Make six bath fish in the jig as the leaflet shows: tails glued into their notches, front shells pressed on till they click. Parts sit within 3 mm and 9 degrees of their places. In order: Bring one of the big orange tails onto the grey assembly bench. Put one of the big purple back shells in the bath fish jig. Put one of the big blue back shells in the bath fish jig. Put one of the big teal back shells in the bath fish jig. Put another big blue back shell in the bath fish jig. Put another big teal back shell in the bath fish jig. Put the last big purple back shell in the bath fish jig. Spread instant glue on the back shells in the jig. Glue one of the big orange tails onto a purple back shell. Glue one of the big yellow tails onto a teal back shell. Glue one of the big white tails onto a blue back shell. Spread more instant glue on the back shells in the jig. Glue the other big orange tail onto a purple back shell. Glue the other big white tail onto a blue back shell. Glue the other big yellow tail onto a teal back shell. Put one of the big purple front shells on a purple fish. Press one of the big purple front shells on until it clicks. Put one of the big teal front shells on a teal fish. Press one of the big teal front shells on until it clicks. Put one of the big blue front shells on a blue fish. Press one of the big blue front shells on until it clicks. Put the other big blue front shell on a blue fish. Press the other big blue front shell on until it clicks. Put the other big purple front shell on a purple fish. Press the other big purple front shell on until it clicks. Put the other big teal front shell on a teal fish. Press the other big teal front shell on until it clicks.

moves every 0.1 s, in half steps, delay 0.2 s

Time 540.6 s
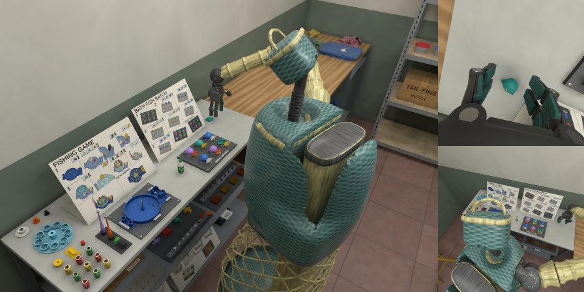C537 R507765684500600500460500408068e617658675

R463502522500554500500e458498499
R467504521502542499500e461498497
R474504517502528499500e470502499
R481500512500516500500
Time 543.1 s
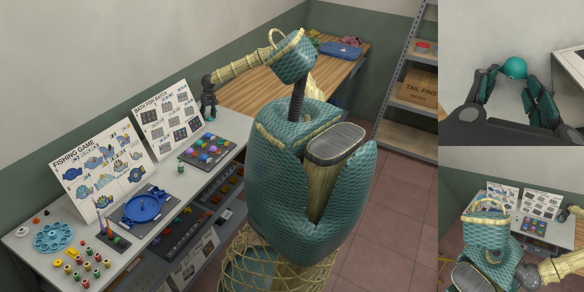C537 R495778692500600500411500454057e599663676

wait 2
R500492500
R500478500
R501456497e516482497
R506436492500496500500e524474495
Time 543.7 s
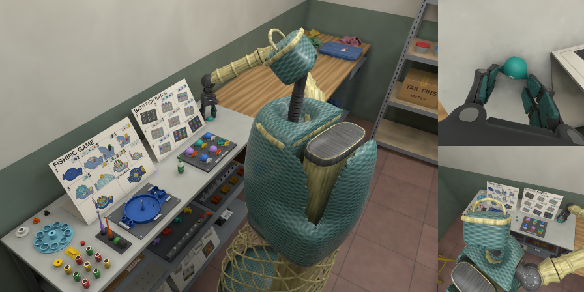C537 R495777692500600500411500454057e600662676

R522422476499488498500e541460491
R540418454499480498500e560456490
R546442425500476500500e560462490
R542474401497474499500e546476492
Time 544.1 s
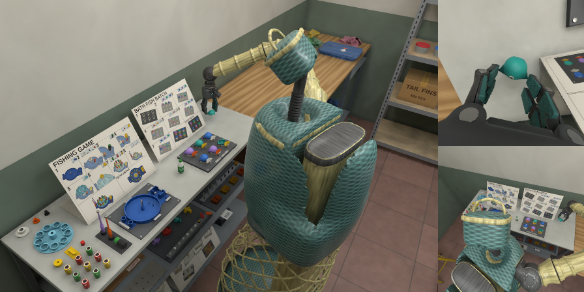C537 R497765689500600500413500451057e606656674

R529494386497474499500e525484494
R518498381499476498500e506484494
R513500379499476498500e492484494
R508500378497476499500e481484493
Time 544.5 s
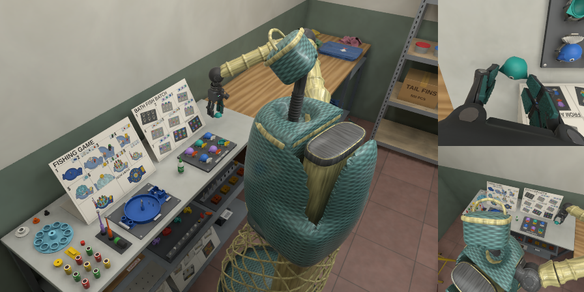C537 R506757666499600500425500433057e616650672

R507502381497478499500e473484494
R508508384498480501500e469486495
R508514403498482501500e467492496
R506518425497486499500e468498497
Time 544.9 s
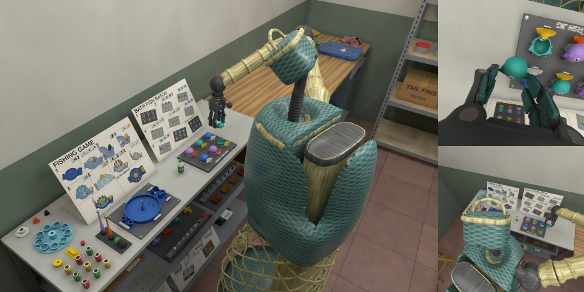C537 R509757640500600501438501421057e612645671

R503518449497492499500e473504500
R501514470
R502506485500498500500
hold
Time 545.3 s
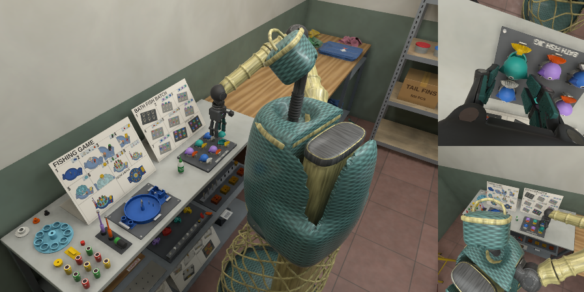C537 R510761625500600500445500416057e605644670

hold
R498500501
hold
hold
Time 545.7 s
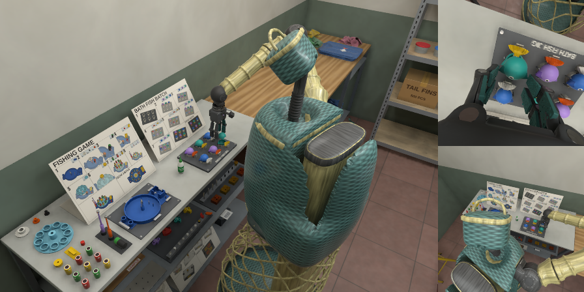C537 R510761624500600500446500416057e604644670

R502516499
R506534498500498500500
R504536499
R502528499e492522507
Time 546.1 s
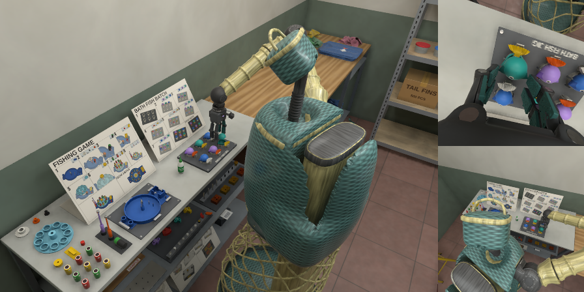C537 R510764624500600500446500416057e604645670

R499518498e498516507
R500512500501500502510e499508503
R500506500500500500509e501502502
hold
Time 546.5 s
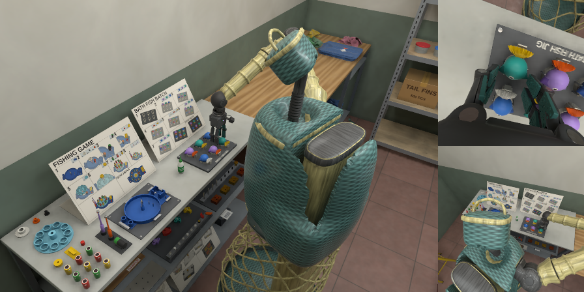C537 R511770624500600500446500416057e602649671

hold
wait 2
R499484498
R501468497500500500474
R512466492
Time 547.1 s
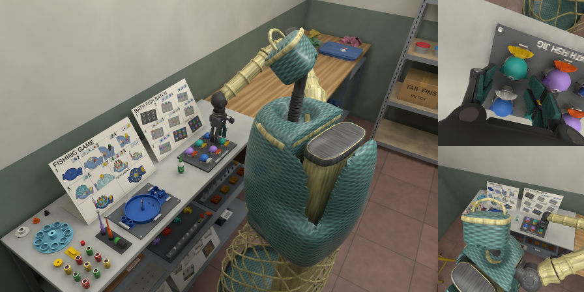C537 R511770624500600500446500416066e601649672

R521472485500500500460
R526484482500500500460
R524496484500500500470e520500502
R516500491
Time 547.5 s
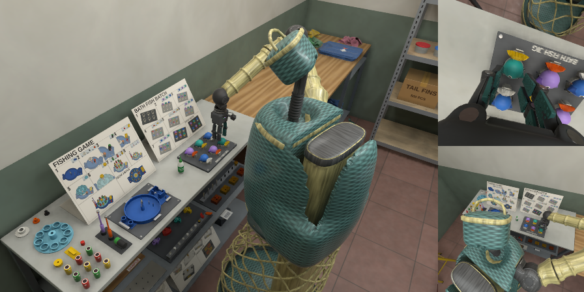C537 R513763622500600500446500416030e605645670

hold
R499508498
R497514499
R498516501
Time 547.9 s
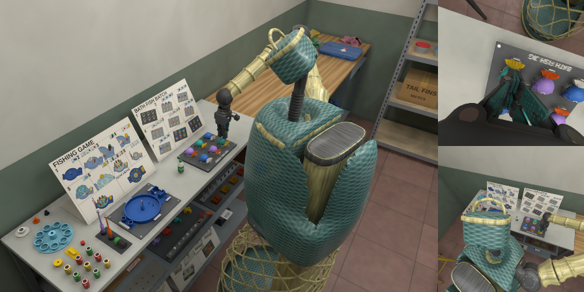C537 R517763620500600500446500416000e608645670

R500516500
R500522500
R500526500
hold
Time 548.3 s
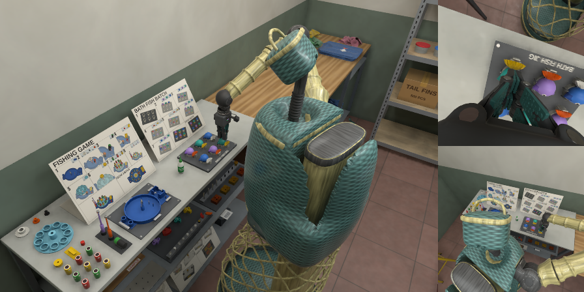C537 R517765620500600500446500416000e607645671

hold
hold
R502514499
R502500499e507508502
R500480500
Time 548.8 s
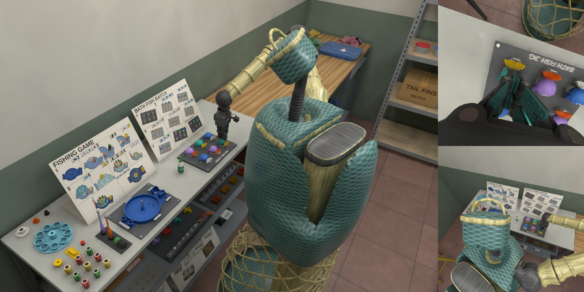C537 R516765620500600500446500416000e606645670

R500456500500500500540
R503430497500500500540e532468488
R508418491500500500540e541466485
R524422484500500500540e547466483
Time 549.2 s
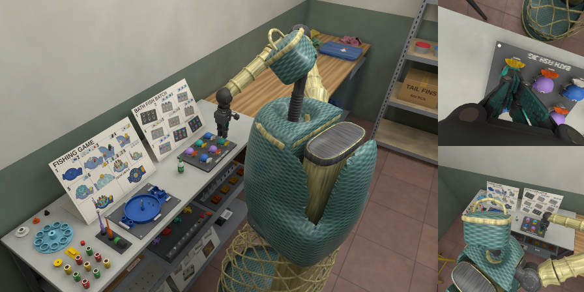C537 R517760621500600500446500416000e609643670

R538438475499500498540e550472486
R544464472499500498540e543484491
R542490472500500500536e532496494
R533504477
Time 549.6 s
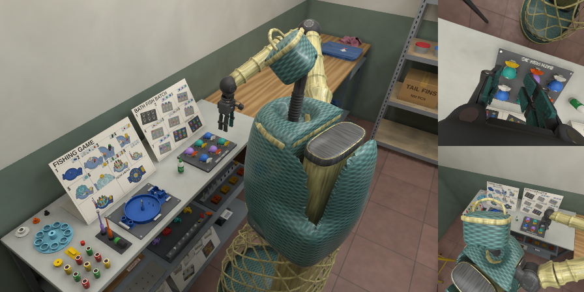C537 R522744617500600500446500416054e620636666

R521504485
R508502493499500498500
hold
hold
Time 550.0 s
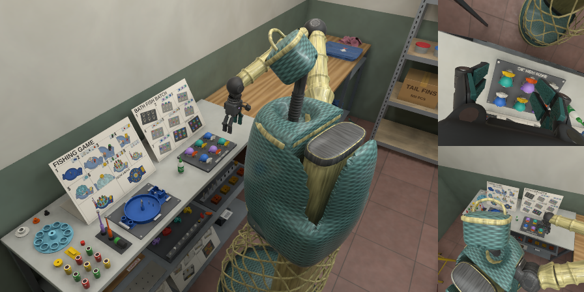C537 R529743612499600500446500416090e625635666

hold
hold
hold
hold
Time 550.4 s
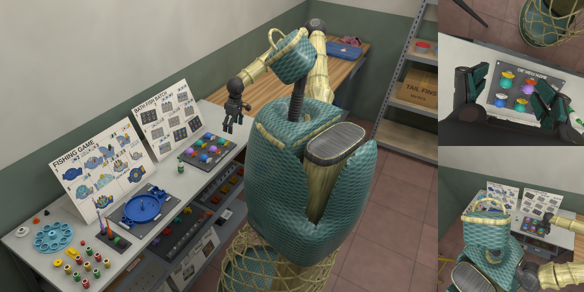C537 R529743612500600500446500416090e625635666

hold
hold
hold
hold
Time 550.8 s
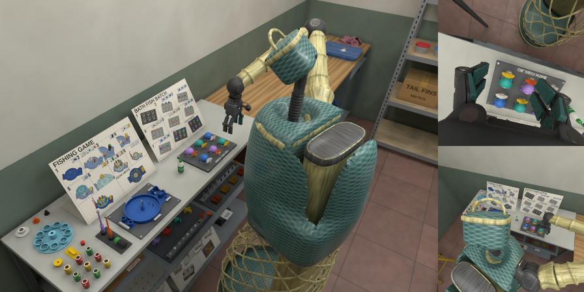C537 R529743612500600500446500416090e625635666

hold
hold
hold
hold
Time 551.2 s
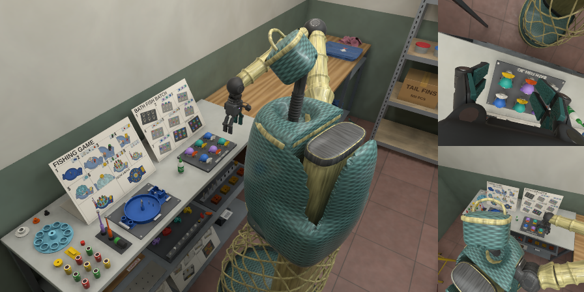C537 R529743612500600500446500416090e625635666

done
